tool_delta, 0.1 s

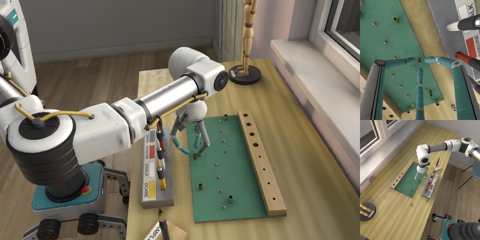R -6 626 584, 0 100 0, -61 0 79, 26, tips 0 -19 199, 17 10 200, -17 10 199. Base. Camera 1411, -5 65 76, 100 8 0

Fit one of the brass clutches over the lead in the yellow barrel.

R500500503500500500501t500501500i499499500m501499500
